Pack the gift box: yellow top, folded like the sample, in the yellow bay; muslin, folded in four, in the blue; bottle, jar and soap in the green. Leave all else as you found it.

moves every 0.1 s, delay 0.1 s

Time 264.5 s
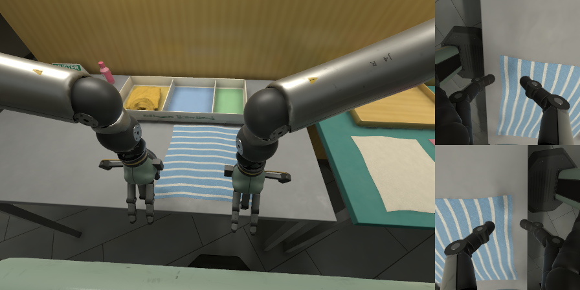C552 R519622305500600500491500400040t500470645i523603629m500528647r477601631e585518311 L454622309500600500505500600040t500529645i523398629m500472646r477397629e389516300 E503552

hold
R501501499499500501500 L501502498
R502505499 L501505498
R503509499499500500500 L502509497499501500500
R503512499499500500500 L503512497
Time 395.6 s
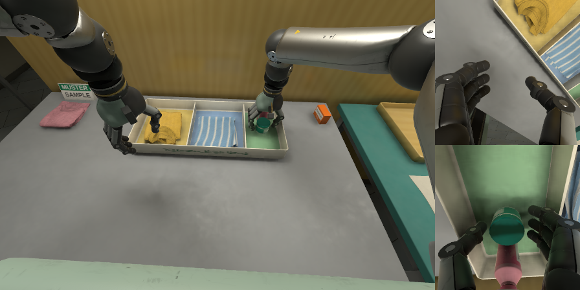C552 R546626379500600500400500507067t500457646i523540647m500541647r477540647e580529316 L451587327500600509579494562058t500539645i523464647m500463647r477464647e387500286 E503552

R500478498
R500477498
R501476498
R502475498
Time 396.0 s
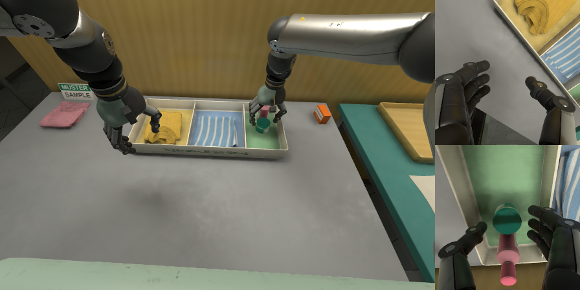C552 R546617378500600500400500507066t500457646i523540647m500541647r477540647e580524314 L451587327500600509579494562058t500539645i523464647m500463647r477464647e387500286 E503552

R506477498500499500500
R512480498501499501500
R522486497502499500500
R530491497503499500500
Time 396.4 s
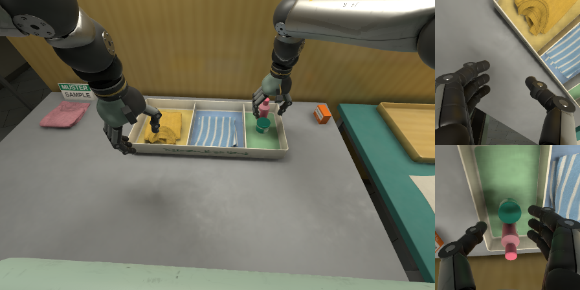C552 R550608378500600501400500506066t500457646i523540647m500541647r477541647e585519311 L452587327500600508579494562058t500539645i523464647m500463647r477464647e387500286 E503552

R535495496503499500500e524494489
R538496497503499500500
R540496497504499500500
R540497498504498500500
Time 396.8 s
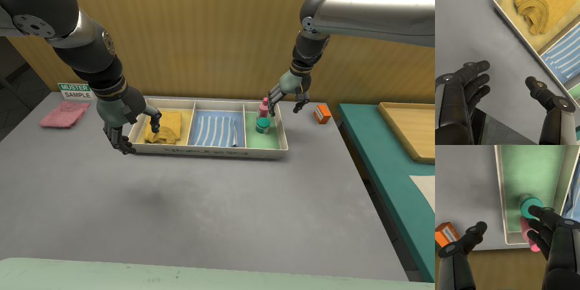C552 R565606377500600506400499504066t500457646i523540647m500541647r477541647e597517305 L451587327500600509579494562058t500539645i523464647m500463647r477464647e387500286 E503552

R540498503504498500500
R538500507505498500500
R537500510505498499500
R537500512505498499500
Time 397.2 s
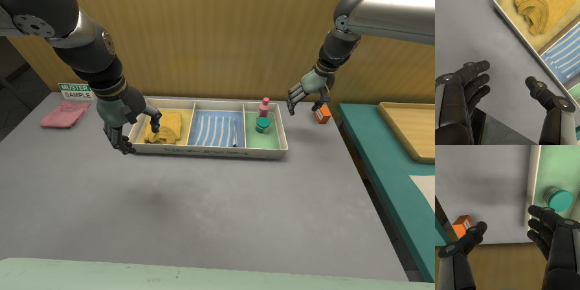C552 R582606380499599513400499501066t500457646i523540647m500541647r477541647e606518300 L451587327500600509579494562058t500539645i523464647m500463647r477464647e387500286 E503552

R534501512505499500500
R532501511505499500500
R531501510505498500500
R528501509504498500500e508513499
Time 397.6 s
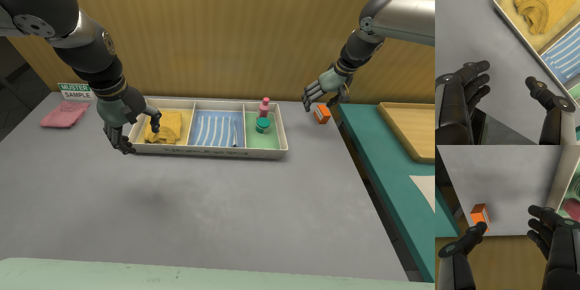C552 R597606385499598519400500498066t500457646i523540647m500541647r477541647e610521298 L451587327500600509579494562058t500539645i523464647m500463647r477464647e387500286 E503552

R525502509504499500500e507516501
R521504509503499500500
R518507509
R514509509
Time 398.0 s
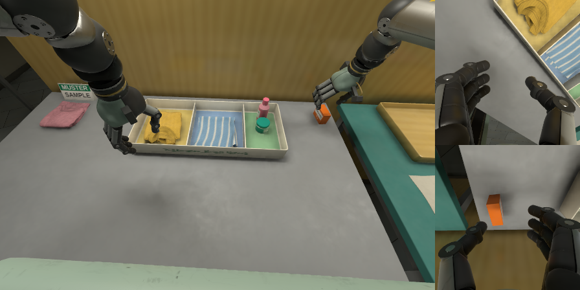C552 R608608390498597524400499496066t500457646i523540647m500541647r477541647e612526299 L451587327500600509579494562058t500539645i523464647m500463647r477464647e387500286 E503552

R513510509
R511510508e493516509
R507506504e496514506
hold
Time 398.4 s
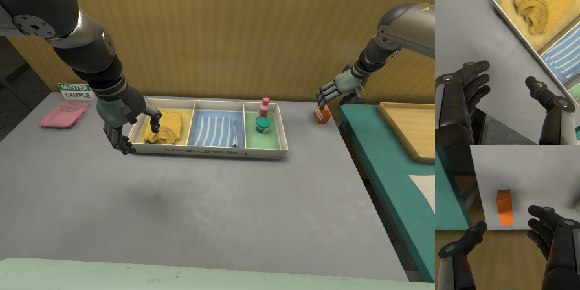C552 R613613394499597524400499496066t500457646i523540647m500541647r477541647e610531302 L451587327500600509579494562058t500539645i523464647m500463647r477464647e387500286 E503552

hold
hold
hold
hold
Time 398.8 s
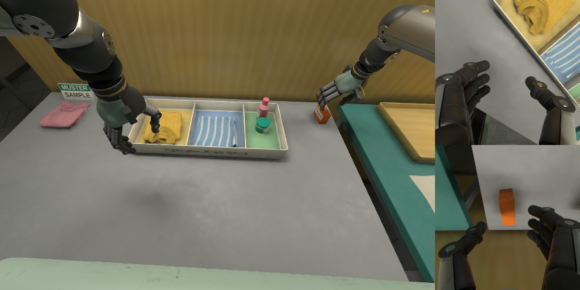C552 R614613394499597524400500496066t500457646i523540647m500541647r477541647e610531302 L451587327500600509579494562058t500539645i523464647m500463647r477464647e387500286 E503552

R499503500t500503500i500497500m500497500r500497500
R499507500t500506500i500493500m500493500r500493500
R499509501t500509500i500490500m500490500r500490500
R499510501t500505500i500495500m500495500r500495500
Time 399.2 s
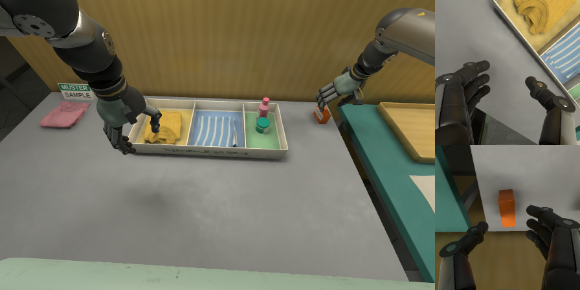C552 R613615394499597524400500496056t500461646i523535647m500536647r477535647e609533303 L451587327500600509579494562058t500539645i523464647m500463647r477464647e387500286 E503552

R499512501t500505500i500495500m500495500r500495500
R500513502t500502499i500498499m500499499r500498499
R500514502t500506498i500496499m500497499r500497499
R499514502501500499500t500503500i500499500m500498500r500499500
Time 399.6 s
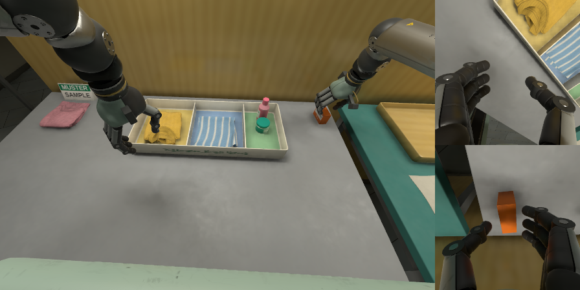C552 R613621396499597524400500496047t500466645i523530646m500532646r477530646e607536305 L451587327500600509579494562058t500539645i523464647m500463647r477464647e387500286 E503552

R499512501t500504499i500498500r500498500
R500511500t500501500i500501500r500500501
R500509501
R499507501i500501500
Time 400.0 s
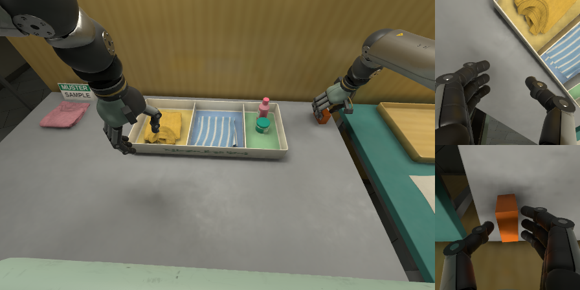C552 R614627397500597524400500496044t500469645i523530646m500530647r477530647e607539306 L451587327500600509579494562058t500539645i523464647m500463647r477464647e387500286 E503552

hold
R499500499
Rr500500499
R500499498
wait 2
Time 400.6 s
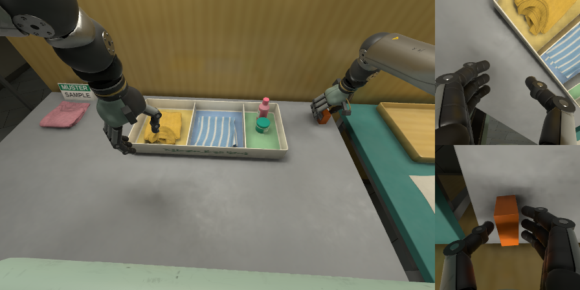C552 R613628397500597524400500496043t500469645i523530646m500530647r477530646e606540306 L451587327500600509579494562058t500539645i523464647m500463647r477464647e387500286 E503552

Rt500503500i500497500m500496500r500497500
Rt500504500i500495500m500495500r500496500
Rt500504500m500495500r500496500
Rt500504500i500495500m500495500r500496500
Rt500504500i500495500m500495500r500496500
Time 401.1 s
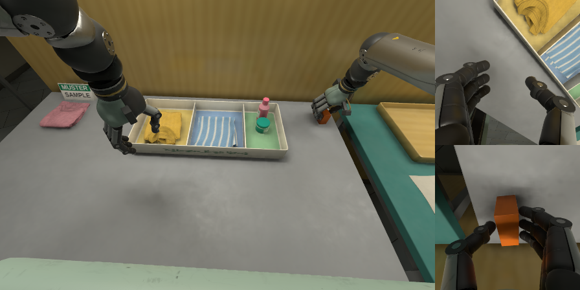C552 R613628397500597524400501496034t500473644i523525646m500525647r477526646e606540306 L451587327500600509579494562058t500539645i523464647m500463647r477464647e387500286 E503552

Rt500504500i500495500m500495500r500496500
Rt500504500i500495500m500495500r500496500
Rt500504500i500495500m500495500r500496500
Rt500499500i500495500m500500499r500496500
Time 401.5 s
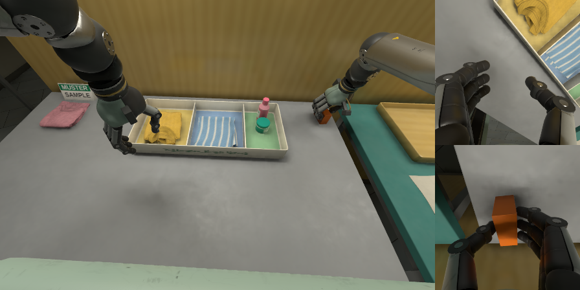C552 R613628397500597525400500496027t500475645i523520647m500520647r477521646e606540306 L451587327500600509579494562058t500539645i523464647m500463647r477464647e387500286 E503552

Ri500501500m500501500r500499500
Rt500504499i500499499m500497499
Rt500508498i500498499m500496499
Rt500507498
Rr500498499
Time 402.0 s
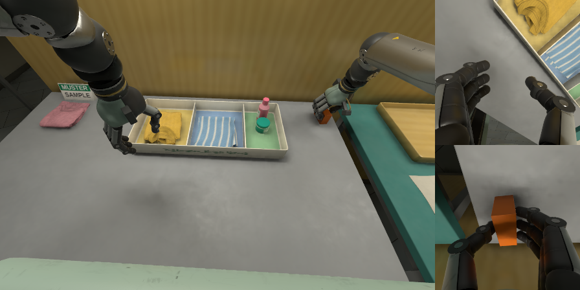C552 R613628397500597524400501496026t500476645i523520647m500520646r477521646e606540306 L451587327500600509579494562058t500539645i523464647m500463647r477464647e387500286 E503552

Rt500505499
Rm500496499
Ri500497499
hold
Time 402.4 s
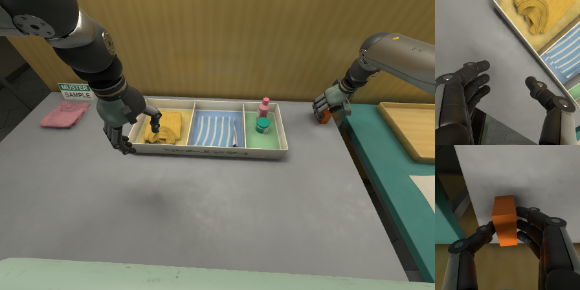C552 R613628397500597524400500496026t500476645i523520646m500520646r477521646e606540306 L451587327500600509579494562058t500539645i523464647m500463647r477464647e387500286 E503552

hold
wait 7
R499490497
R499481496
R499476496
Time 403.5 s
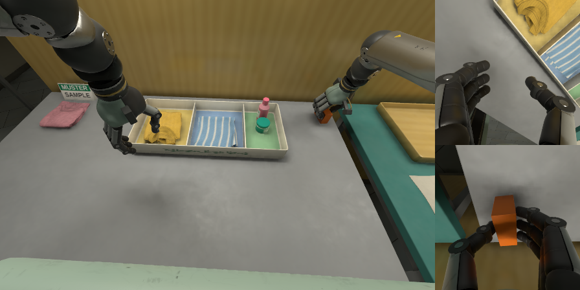C552 R613624397500597525400501496026t500476645i523520646m500520646r477521646e607538305 L451587327500600508579495562058t500539645i523464647m500463647r477464647e387500286 E503552

R498475496500499501500
R497475495
R495476493
R490479489
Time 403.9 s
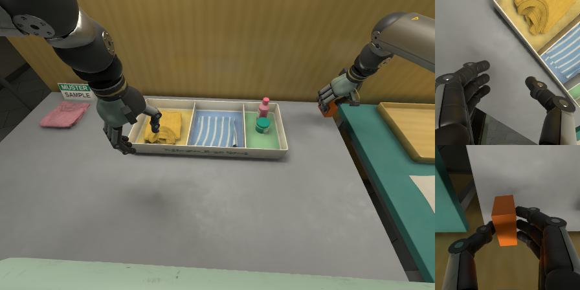C552 R612614395499597525400500496026t500476645i523520646m500520646r477521646e609533303 L451587327500600508579495562058t500539645i523464647m500463647r477464647e387500286 E503552

R484483486499501500500
R478487482e508488490
R472490479500501500500e510489489
R469491476500502500500
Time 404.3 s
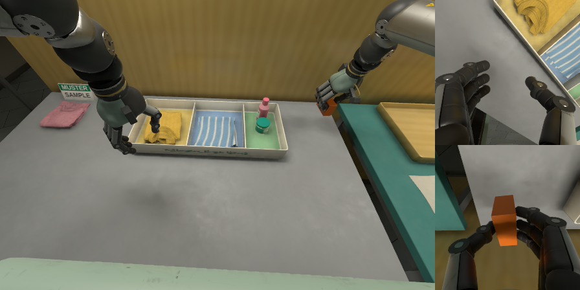C552 R603609388499597524400500497026t500476645i523520646m500520646r477521646e614527297 L451587327500600508579495562058t500539645i523464647m500463647r477464647e387500286 E503552

R468491475500502500500
R467491475
R467491474499502500500
R466491476
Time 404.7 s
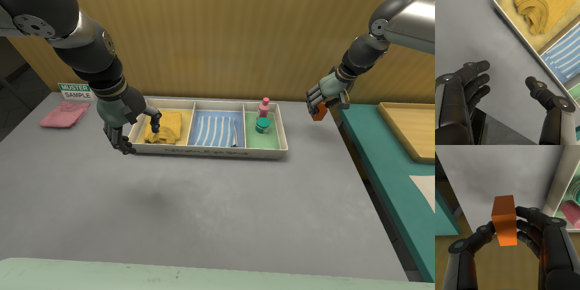C552 R589605378500597524400500500026t500476645i523520646m500520646r477521646e618525293 L451587327500600508579495562058t500539645i523464647m500463647r477464647e387500286 E503552

R465493478500502500500e495489500
R463495480500502500500e490484502
R463497482e488489506
R463499484499501500500e488495509
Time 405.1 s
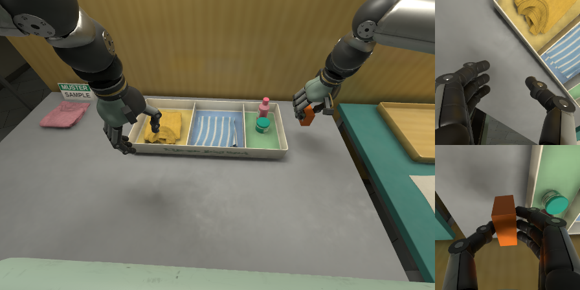C552 R573603369501597524400500502026t500476645i523520646m500520646r477521646e615520294 L451587327500600509579494562058t500539645i523464647m500463647r477464647e387500286 E503552

R465499486499502500500e487496510
R468499487
R470499487500501500500e486493508
R473500488e484489507
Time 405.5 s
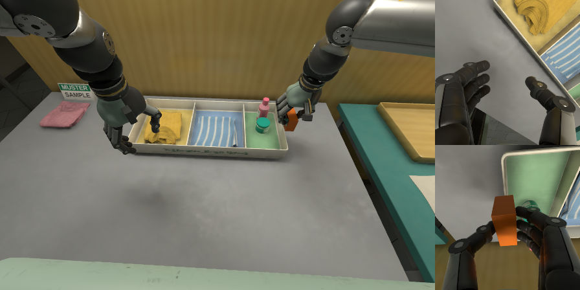C552 R559604364501597524400500505026t500476645i523520646m500520646r477521646e610518297 L451587327500600508579495562058t500539645i523464647m500463647r477464647e387500286 E503552

R474500489500501501500e484490507
R478503491
R481506493500501500500
R483510495
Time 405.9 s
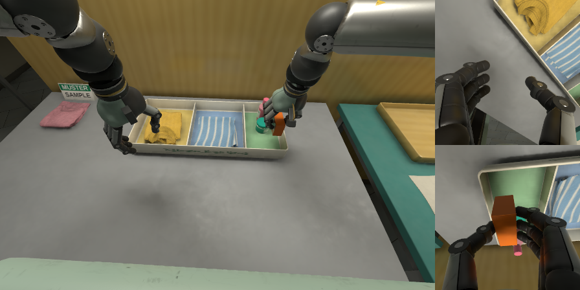C552 R549605360501597524400500506026t500476645i523520646m500520646r477521646e604515300 L451587327500600509579494562058t500539645i523464647m500463647r477464647e387500287 E503552

R486511496
R491506497
hold
R500499499
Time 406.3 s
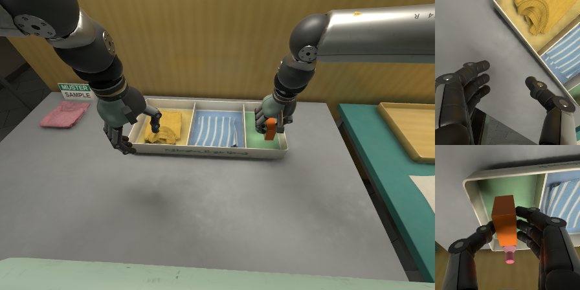C552 R545609359502597524400500506026t500476645i523520646m500520646r477521646e602517303 L451588327500600508579494562058t500539645i523464647m500463647r477464647e387500286 E503552

hold
hold
hold
R501503499
R501508499
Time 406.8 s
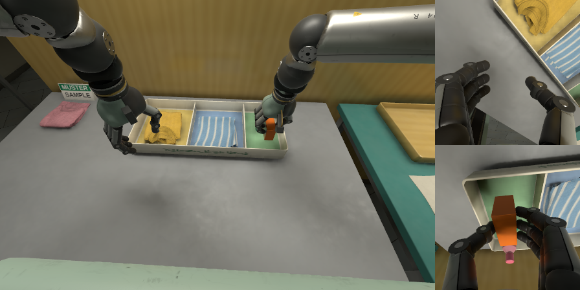C552 R545609360501597524400500506026t500476645i523520646m500520646r477521646e602517303 L451587327500600509579494562058t500539645i523464647m500463647r477464647e387500286 E503552

R501511499
R500513499
R500516499
R500517499
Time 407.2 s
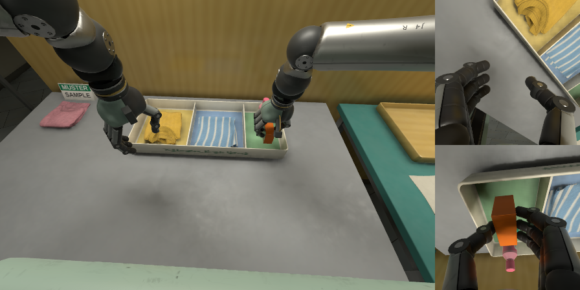C552 R545616360501597524400500506026t500476645i523520646m500520646r477521646e601521304 L451587327500600509579494562058t500539645i523464647m500463647r477464647e387500286 E503552

R501516498
R501514498501500500500
R500512499e497505503
R500509499
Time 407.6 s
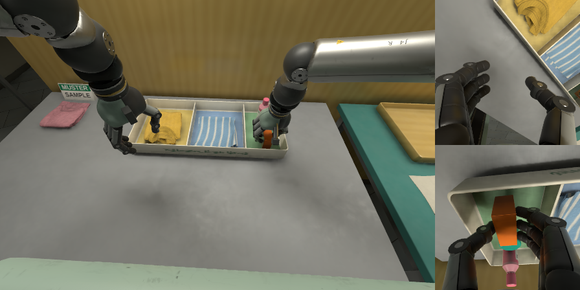C552 R545622360501597524400500506026t500476645i523520646m500520646r477521646e601524306 L451587327500600509579494562058t500539645i523464647m500463647r477464647e387500286 E503552

R500504499
hold
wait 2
R500500499
R500502499
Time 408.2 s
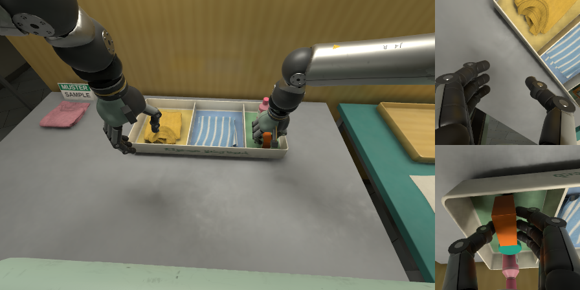C552 R545624360501597524400500506026t500476645i523520646m500520646r477521646e601524306 L451587327500600509579494562058t500539645i523464647m500463647r477464647e387500286 E503552

R501503499
R501502499
R500502499
R500502499
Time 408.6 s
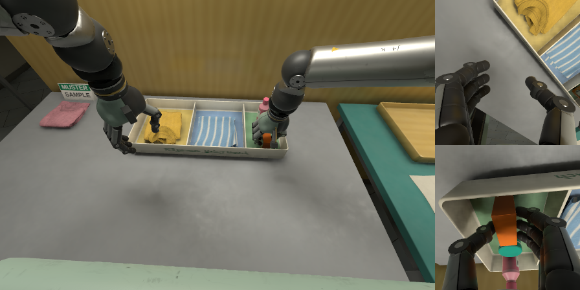C552 R545625360501597524400500506026t500476645i523520646m500520646r477521646e601525306 L451587327500600509579494562058t500539645i523464647m500463647r477464647e387500286 E503552

R500503499
R501503498
R501503498
R500499499
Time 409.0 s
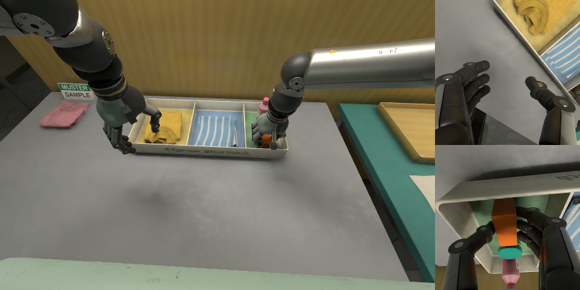C552 R545626360501597525400500506026t500476645i523520646m500520646r477521646e601526307 L451587327500600509579494562058t500539645i523464647m500463647r477464647e387500286 E503552

Ri500498500r500499500
hold
hold
hold
hold
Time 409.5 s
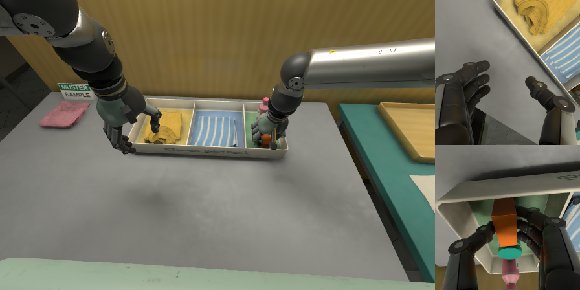C552 R545626360501597524400500506026t500476645i523520647m500520646r477521646e601526307 L451587327500600509579494562058t500539645i523464647m500463647r477464647e387500286 E503552

R501499499t500503499i500499500m500498500
Rt500501500i500499500m500499500r500499500
Rt500499500i500501500m500501500r500501500
hold
Rt500499500i500502500m500501500r500502500
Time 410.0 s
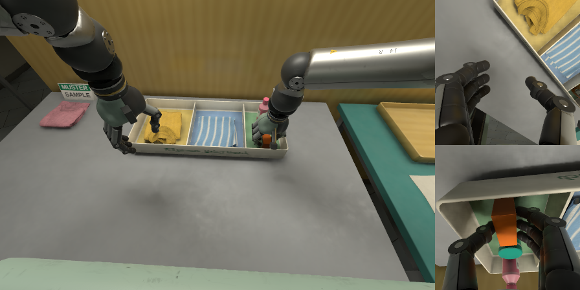C552 R545626360501597524400500506029t500474645i523521647m500521647r477523646e601526306 L451587327500600509579494562058t500539645i523464647m500463647r477464647e387500286 E503552

Rt500499500m500502500r500502500
Rt500496500i500504500m500504500r500504500
Rt500492500i500509500m500509500r500508500
Rt500490500i500512500m500511500r500510500
Rt500492500i500510500m500510500r500509500
hold
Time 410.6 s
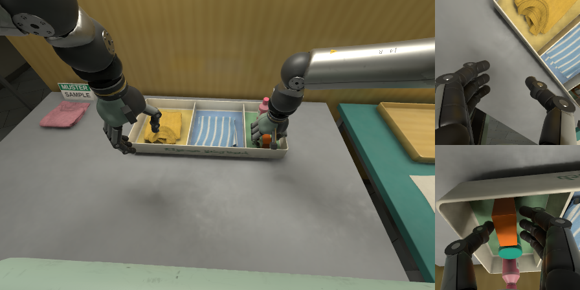C552 R545626360501597524400500506046t500467645i523531647m500531647r477531646e601526307 L451587327500600509579494562058t500539645i523464647m500463647r477464647e387500286 E503552

hold
hold
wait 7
R500498498
R500494498
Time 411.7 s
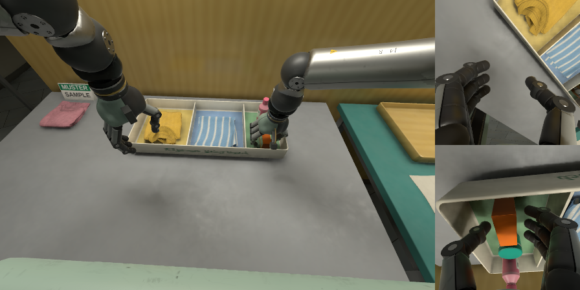C552 R545626359501597524400500506053t500464645i523535647m500535647r477535646e601526306 L451587327500600509579494562058t500539645i523464647m500463647r477464647e387500286 E503552

R500489498
R500484497
R500479496
R501474495
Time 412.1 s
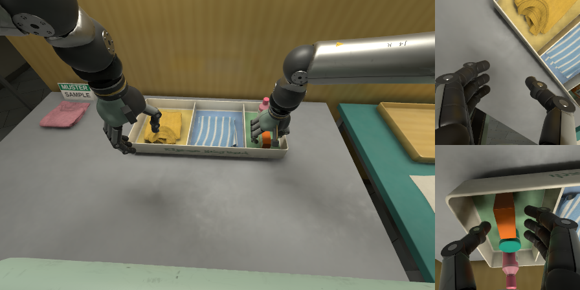C552 R545619359501597525400500506053t500464645i523535647m500535647r477535646e602523305 L451587327500600508579494562058t500539645i523464647m500463647r477464647e387500286 E503552

R501471494
R501470492
R501476491e502485492
R501487494
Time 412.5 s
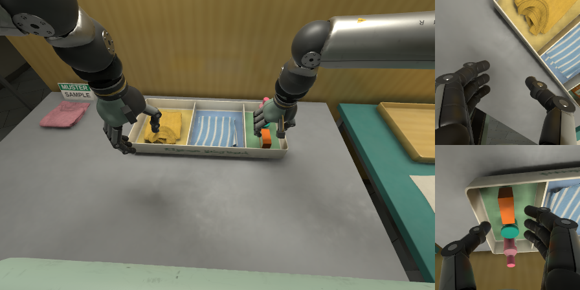C552 R545608356501597525400500506053t500464645i523535647m500535647r477535646e604516301 L451587327500600509579494562058t500539645i523464647m500463647r477464647e387500286 E503552

hold
hold
R500500500
hold
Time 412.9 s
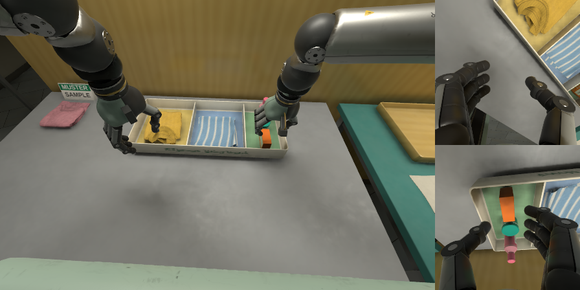C552 R545607355501597524400500506053t500464645i523535647m500535647r477535646e604515301 L451587327500600508579494562058t500539645i523464647m500463647r477464647e387500286 E503552

R501497497t500497500i500503500m500502500r500503500 L500499498t500502500i500497500m500497500r500497500
R504492493499500500500t500494500i500506500m500506500r500506500 L499499497t500506500i500493500m500494500r500493500
R507488489498499500500t500491500i500509500m500509500r500509500 L499499495t500509500i500490500m500491500r500490500
R509485486498499500500t500489500i500511500m500511500r500511500e505487489 L498498495499500500500t500511500i500489500m500489500r500489500
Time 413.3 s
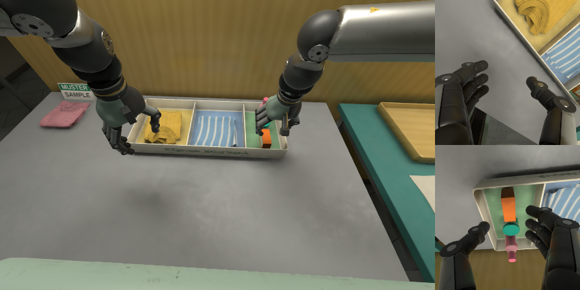C552 R547604353501597523400500506063t500459645i523540647m500540647r477540646e606514299 L451587326500600508579494562067t500543645i523458647m500458647r477458647e387500286 E503552

R510484484497499500500t500488500i500512500m500512500r500512500e505482486 L498498495t500512500i500488500m500488500r500489500
R510482483497499500500t500487500i500512500m500512500r500512500e507485486 L498499494t500513500i500488500m500488500r500489500
R512481481497499500500t500487500i500512500m500512500r500511500 L497499493t500513500i500488500m500489500r500488500
R514481478497498500500t500486500i500511500m500511500r500511500e511488481 L497499493499500500500t500511500i500489500m500489500r500488500
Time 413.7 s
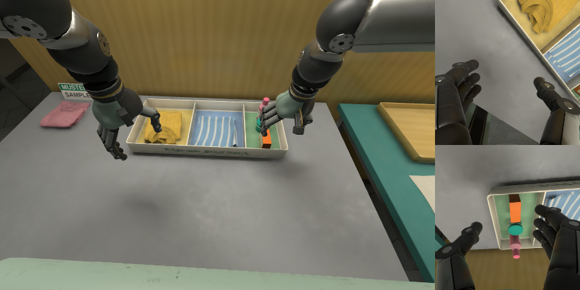C552 R551597346501598519400500504091t500445645i523554647m500554647r477554647e610508292 L450587325500600508579495562095t500557645i523444647m500444647r477444647e385501285 E503552

R516484476496498500500t500488500i500511500m500511500r500511500e510485478 L497499493t500511500i500489499m500489499r500488499
R518487473496498500500t500489500i500511499m500511499r500511500e513489478 L497498492499500500500t500513499i500489499m500489499r500489499
R519489471496497499500t500488499i500510499m500511499r500511499 L497498492499500500500t500514499i500493500m500492500r500490499
R519491471496497499500t500489499i500508499m500510499r500507500 L497499493t500509500i500494500m500493500r500494500
